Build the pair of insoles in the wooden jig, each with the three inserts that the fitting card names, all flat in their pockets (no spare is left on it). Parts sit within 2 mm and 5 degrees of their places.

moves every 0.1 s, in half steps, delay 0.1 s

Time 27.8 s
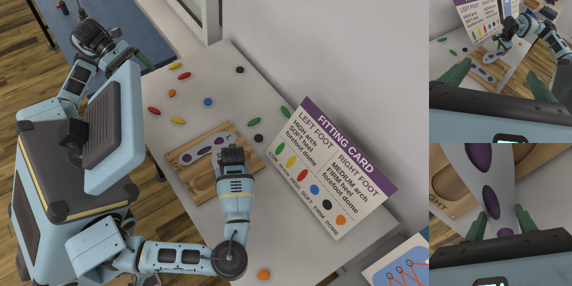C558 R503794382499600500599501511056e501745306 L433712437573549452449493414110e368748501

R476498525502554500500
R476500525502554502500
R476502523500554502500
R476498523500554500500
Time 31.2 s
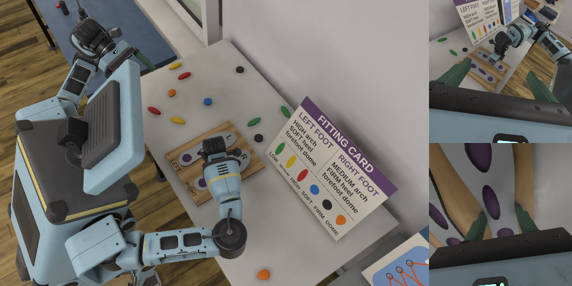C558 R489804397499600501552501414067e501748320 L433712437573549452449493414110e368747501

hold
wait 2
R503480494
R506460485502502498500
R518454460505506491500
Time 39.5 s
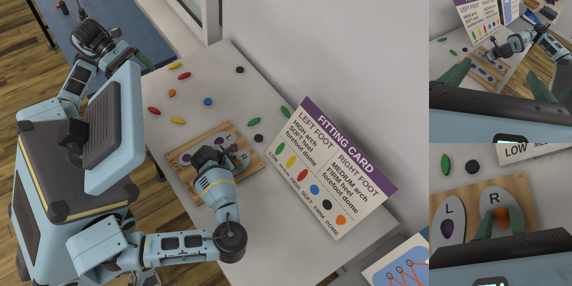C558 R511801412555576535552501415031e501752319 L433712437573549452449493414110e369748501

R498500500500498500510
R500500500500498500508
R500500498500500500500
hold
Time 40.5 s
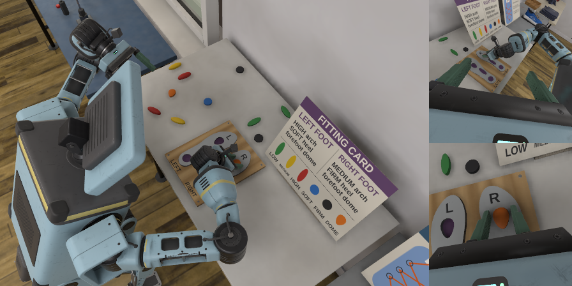C558 R511799411555576536553502415039e501750317 L433715440575550457454493411099e364750502

R505450438500494498500e499472427 L512580569505456507470
R508460420500494500500e491474410 L512586572505454509500e428524506
R509470414500492500500e484486401 L511586574504452511500
R511474413500492498500e477490396 L511586574504450511500
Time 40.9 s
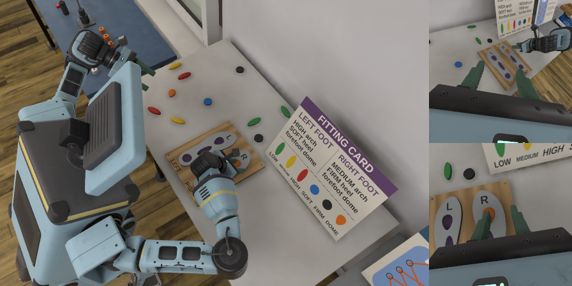C558 R513788394554574539558501418039e500745297 L436735457582557489491495401062e350755503

R509480410500492498500e469496396 L509590576502450512500
R509478414502494498500e462498399 L507588576502452512500
R508480418500494500500e457502407 L507588574500452512500
R505484438500494500500e462502428 L507588574499450510500
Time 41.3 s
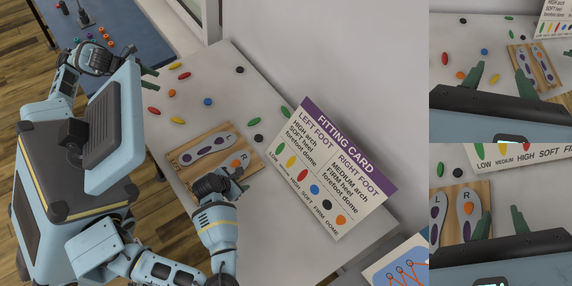C558 R514784377553573542561501421039e492745275 L437753471576563516523496403062e344759502

R504490462 L506588572499450510500
R503498482 L504590571498452512500
L506588572496452512500
L506586568496452512500
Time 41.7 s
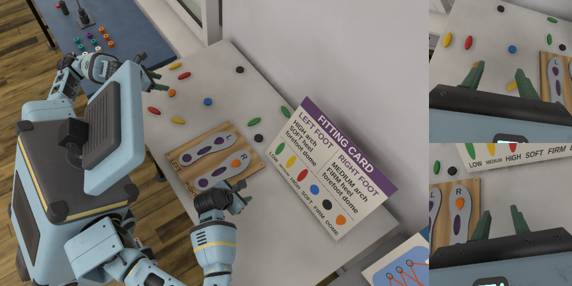C558 R515782370552573544563501422039e489745269 L438775490557570542561498421062e346765501

L505586563497456510500
L504582553495462507500
L505578545495470505500
L506564531497482504500
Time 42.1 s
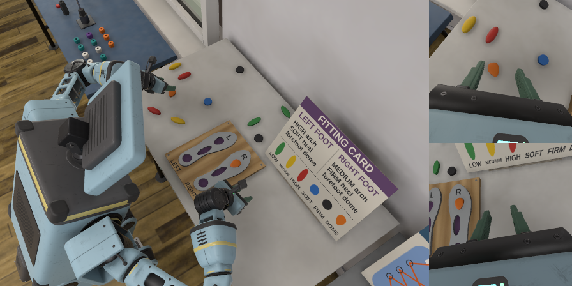C558 R515782370553573543563501422039e489745269 L439791501540575553580499440062e350773499

L506546517500492502500
L503522507
hold
L500500500
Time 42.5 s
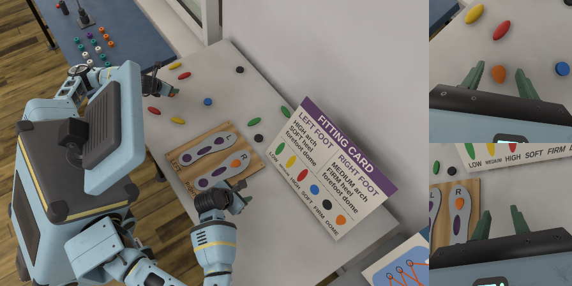C558 R515782370553573543563501422039e489745269 L440799505536575555583500445062e350775499

hold
L500502500
L504510503
L505522505
L503524505
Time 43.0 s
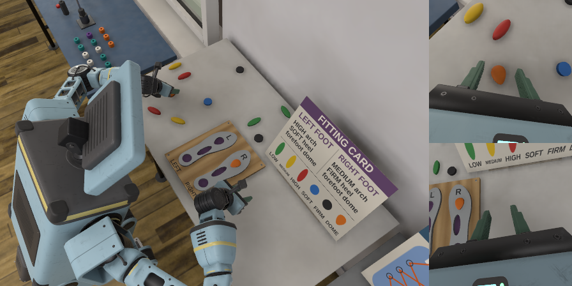C558 R515782370553573543563501422039e489745269 L440802505536575555583500445062e350776498

L500522500
L500514500
L500508500
hold
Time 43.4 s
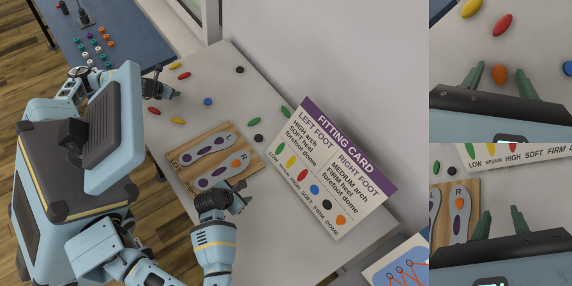C558 R515782370553573543563501422039e489745269 L440805505536575555583500445062e349778498

hold
L500500500500500500462
hold
hold
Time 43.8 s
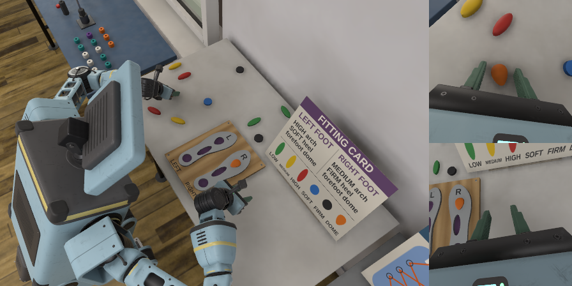C558 R515782370553573543563501422039e489745269 L440805505536575555583500445041e349778498

hold
hold
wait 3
L503476496e507486505
L510452489500504500500
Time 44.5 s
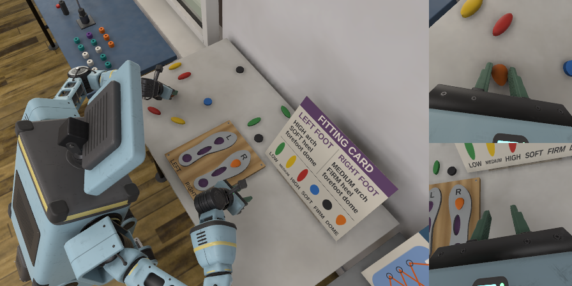C558 R515782370553573543563501422039e489745269 L440804505536576555583500445032e350776498

L528442464500512500500
L548448436500520500500
L562466420500526500500
L568484411500530500500
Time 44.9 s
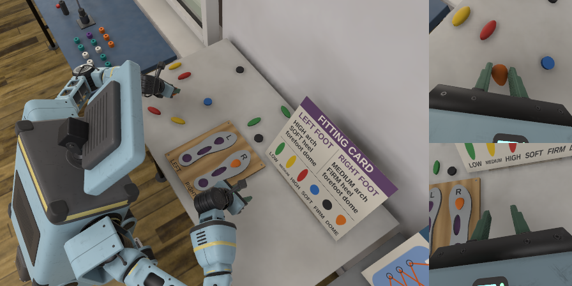C558 R515782370553573543563501422039e489745269 L448793495542575550577500436032e362776498

L568494409500532500500
L568498407500532500500
L568498407500532500500e570504476
L566498409500530500500e569500474
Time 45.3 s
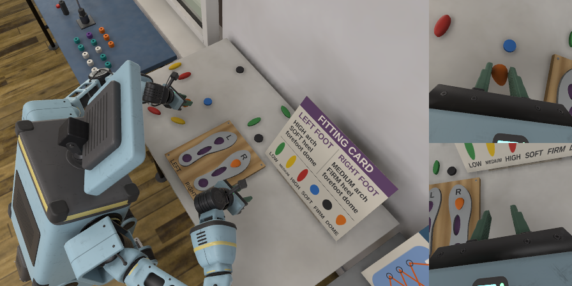C558 R515782370553573543563501422039e489745269 L464792475553576539559500419032e378778493

L566498409500530498500
L566498407500532498500
L566500409500532500500
L564502410500530500500
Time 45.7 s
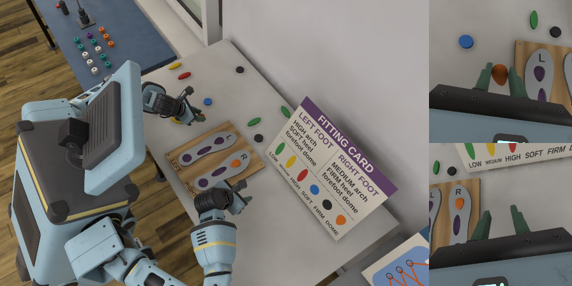C558 R515782370553573543563501422039e489745269 L479792455561575525538500408032e393778485

L561510416500528500500
L557520428500524500500
L541530454500516500500
L523532479498508498500
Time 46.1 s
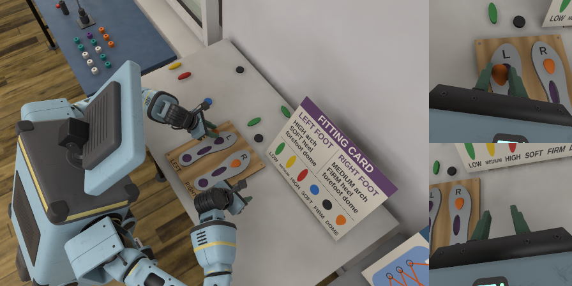C558 R515782370553573543563501422039e489745269 L493796438564576513519501402032e403779477

L509522495
hold
L500500502500500500500
hold
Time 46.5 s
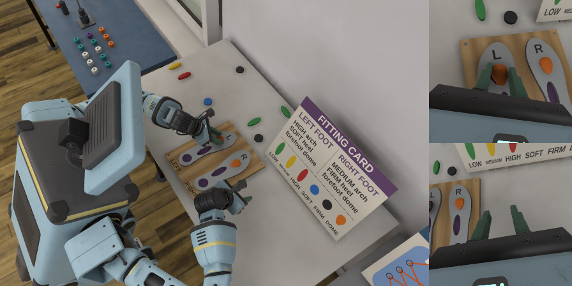C558 R515782370553573543563501422039e489745269 L495799437565575511518500402032e403781476

hold
L501506504
L503512507
L501510506
hold
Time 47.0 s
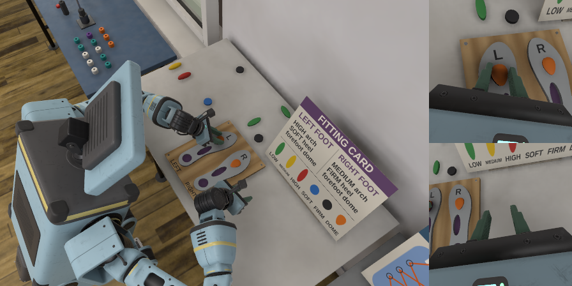C558 R515782370553573543563501422039e489745269 L495800438565575512518500402032e402782477

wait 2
L500502498
L500504498
L500506500
L500508500
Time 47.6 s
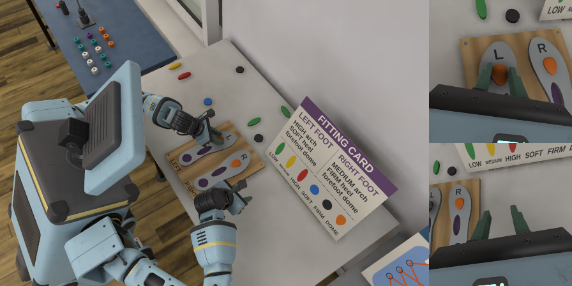C558 R515782370553573543563501422039e489745269 L495801438565575512518500402032e402782476

hold
hold
L500500500
hold
L500500500500502500510
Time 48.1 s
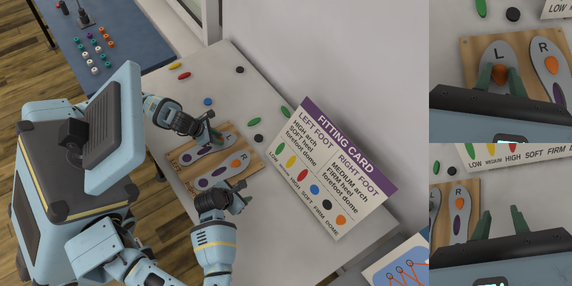C558 R515782370553573543563501422039e489745269 L495802438565575512518500402032e402783476

L500500500500502500508
hold
hold
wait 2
L493478505
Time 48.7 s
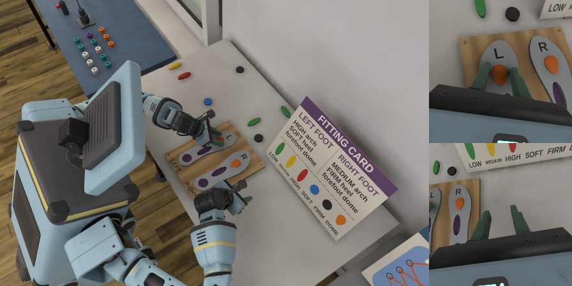C558 R515782370553573543563501422039e489745269 L495802438565575511517500401040e402783477

L480456511500504500500
L453454528500512500500
L427468544500520502513
L413482552500524502500e405484569
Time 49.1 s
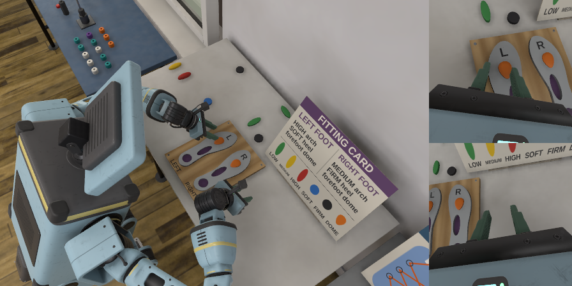C558 R515782370552573543563501422039e489745269 L482792445566575504506500400053e393779485

L409494555500524500500
L407500555500526500500
L407502555500526502500
L407500555498526502500
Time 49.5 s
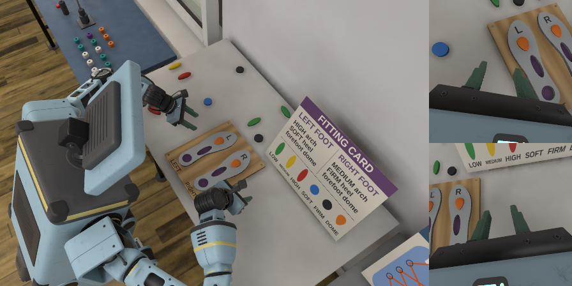C558 R515782370552573543563501422039e489745269 L464792455566575494490501401053e368776497

L405500555498526502500
L405500555500526500500
L405502555500526500500
L405502555500524502500
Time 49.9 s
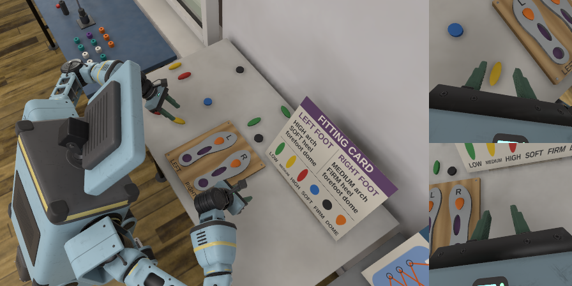C558 R515782370552573544563501422039e489745269 L440792468562575480468501405053e338767500

L407504555498524502500
L416516550498524500500
L427528544500522500500
L454536524500514502500
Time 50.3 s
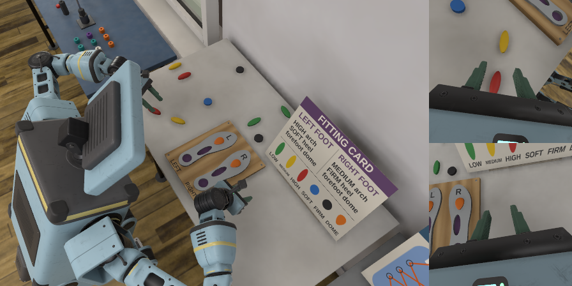C558 R515782370553573543563501422039e489745269 L424795477559575470455500411053e316753495

L483538508500506502500
L498526502500504500500
hold
hold
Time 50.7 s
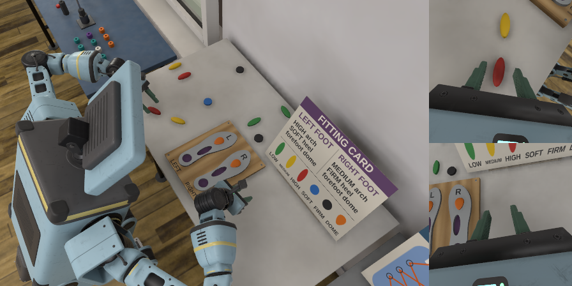C558 R515782370553573543563501422039e489745269 L422800478558575468452500413053e314752494

hold
L505508497500498502500
L509518493
L507520495
L502516498
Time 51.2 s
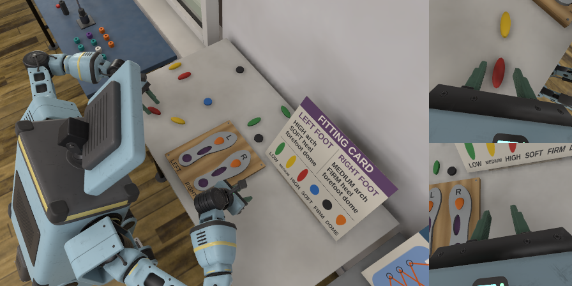C558 R515782370553573543563501422039e489745269 L423803477557576468452499412053e316754495

L500510500
L500506500
hold
hold
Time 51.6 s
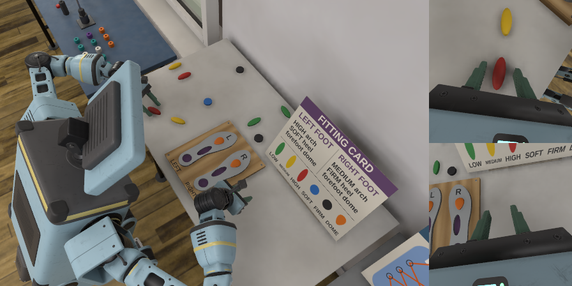C558 R515782370553573543563501422039e489745269 L423804477557576468452499412053e316755495

L500500500502500500462
hold
hold
hold
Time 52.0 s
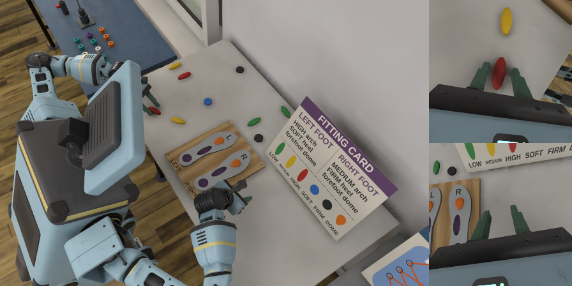C558 R515782370553573543563501422039e489745269 L423804477557576469452500412029e316755495

hold
hold
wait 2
L502478498500498500500
L509454491500494500500
